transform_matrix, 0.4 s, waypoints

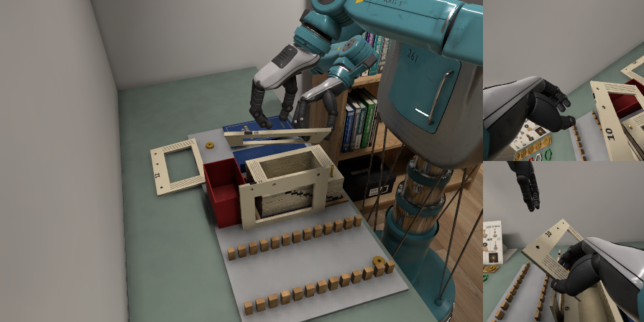R 424 63 237, 24 69 -69, 95 -30 4, 29, tips 15 25 124, 24 69 125, 7 68 126. L 552 137 359, 0 0 -100, -99 -15 0, 20, tips 16 -29 125, 24 -64 125, 6 -64 126. Base. Camera 756 698 748, -18 -75 -64, -96 28 -5
right matrix: 0.177 0.954 0.241 0.424 0.663 -0.297 0.687 0.063 0.727 0.039 -0.685 0.237; gripper: 0.029; thumb: 0.015 0.025 0.124; index: 0.024 0.069 0.125; middle: 0.007 0.068 0.126
left matrix: 0.150 -0.989 0.004 0.552 -0.989 -0.150 0.002 0.137 -0.001 -0.004 -1.000 0.359; gripper: 0.020; thumb: 0.016 -0.029 0.125; index: 0.024 -0.064 0.125; middle: 0.006 -0.064 0.126
base: 0.000 0.000 0.000

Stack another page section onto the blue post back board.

right matrix: 0.143 0.981 0.135 0.400 0.856 -0.191 0.481 0.034 0.497 0.047 -0.866 0.227; gripper: 0.014; thumb: 0.014 0.043 0.119; index: 0.023 0.059 0.123; middle: 0.006 0.059 0.123
left matrix: -0.157 -0.988 0.001 0.544 -0.988 0.157 0.003 0.153 -0.003 0.000 -1.000 0.351; middle: 0.006 -0.065 0.126
base: 0.000 0.000 0.001
